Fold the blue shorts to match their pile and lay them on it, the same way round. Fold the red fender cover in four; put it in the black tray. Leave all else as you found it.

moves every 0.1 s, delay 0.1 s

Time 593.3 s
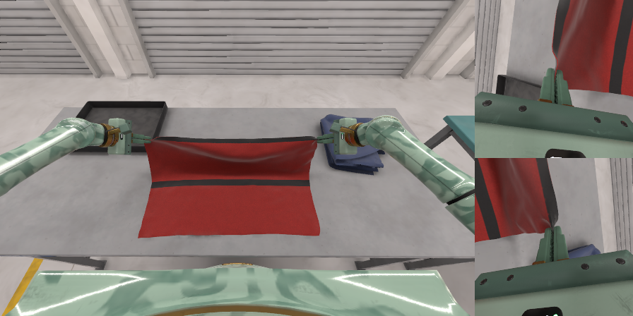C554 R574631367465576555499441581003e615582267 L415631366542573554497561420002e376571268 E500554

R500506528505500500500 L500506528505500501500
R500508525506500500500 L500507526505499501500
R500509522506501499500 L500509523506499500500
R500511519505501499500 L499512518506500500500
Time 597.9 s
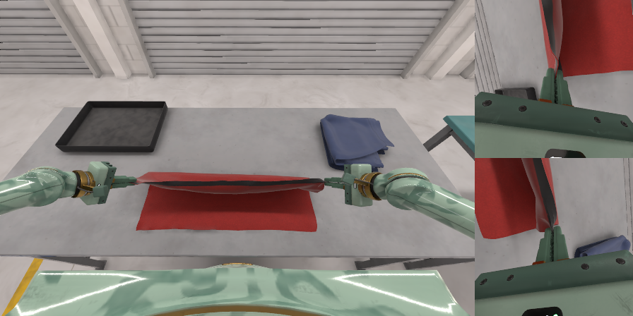C554 R572637324466579551500446584003e630571240 L412637324543577547463563432002e362555243 E500554

R499521481497500500500 L499521481499503503500
R499522483497500500500 L499522483499503503500
R500523484497500500500 L499523484499503502500
R500522485498500500500 L499522486499503502500
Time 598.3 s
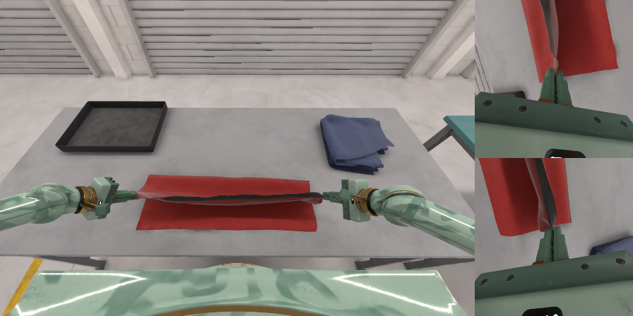C554 R572646316466581547500450586003e629572236 L412646315541580544457560432002e363556242 E500554

R499523487 L499523487
R499524489499500500500 L499524489499501502500
R499523490498500500500 L500523491500501502500
R500520492 L499521492500502501500
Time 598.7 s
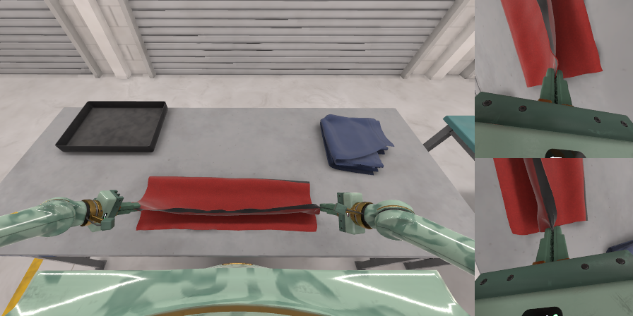C554 R571656310465582545500452587003e627576233 L412656310541581542454558433002e364561242 E500554

R500516495499500500500 L499516494
R500512496 L499511497500501501500
R500506498e497505497 L500506498
Re498503497
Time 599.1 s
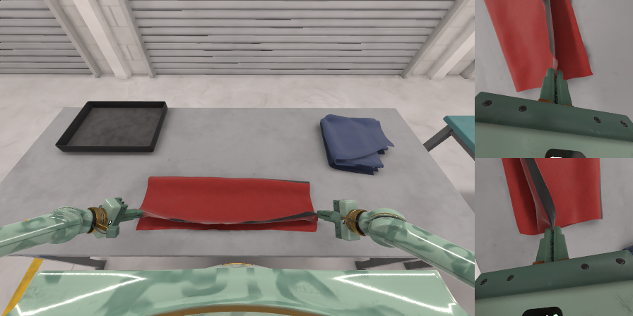C554 R571664307465583544500453588003e625580233 L412664307541582541452557434002e365566242 E500554

L499500500
hold
hold
hold
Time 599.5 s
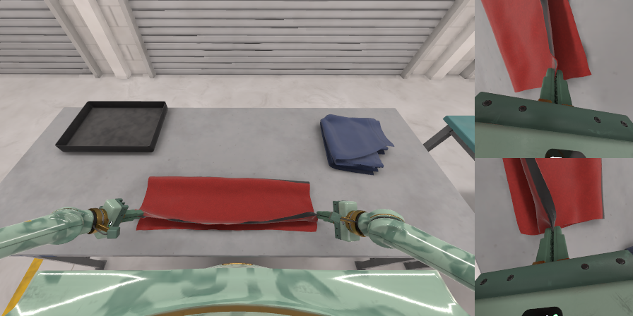C554 R571664307465583544500453588003e624581232 L411664307540582541451557434002e366566242 E500554

R500501497502500499500 L501501499
R500503493504500499500 L501504497
R500505490507501499500 L501506495499500500500
R500507488509501499500 L501507494
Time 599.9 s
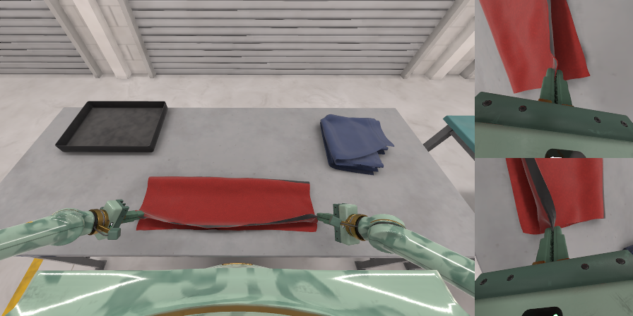C554 R571665305466581547499449586003e624581229 L412666306540582541451557434002e366567242 E500554

R500507488509501499500 L501507494
R500507488508501499500 L501507494
R500507488508501499500 L501507494
R500507489507501499500 L500505495500499500500
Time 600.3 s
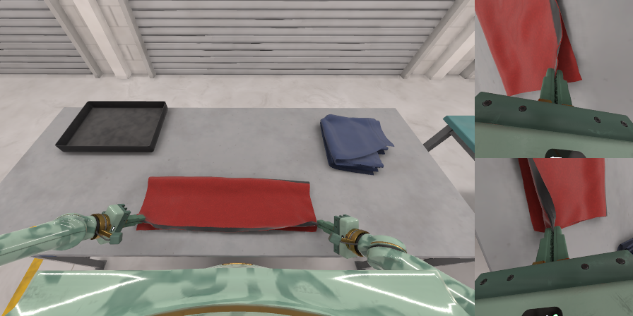C554 R571668300468575558499439579003e619585219 L412669304541582540451557434002e366568242 E500554

R500505492505500499500 L500504496
R500503494503500500500 L500503497
R500502497502500500500
hold
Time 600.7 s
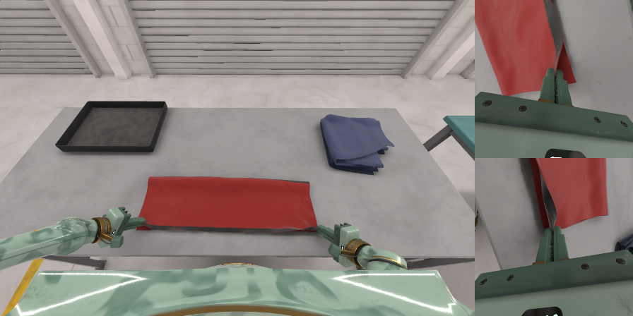C554 R571670297469571563499434575003e615587211 L412671302540582541452557433002e367569241 E500554

hold
hold
R499498500500501501513 L501499500500501500514
R499497501 L501498499
R499497500498501500500 L500498498499500501500
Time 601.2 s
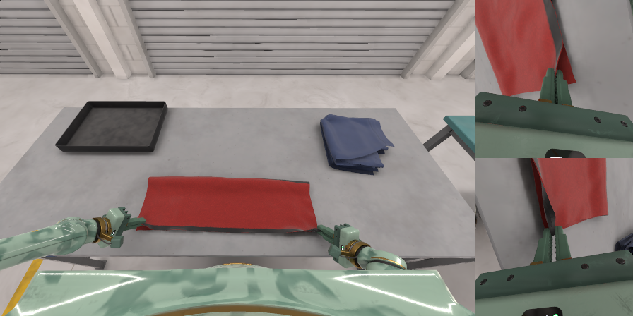C554 R571670297469571563500433575016e614588211 L412671302540582540452557433006e367569241 E500554

R500499498494501498500 L497499497497500503500
R501501492489502497500 L493501494494500507500
R501502486486503497500 L489502490490500510500
R501502483484502496500 L486502487489500512500
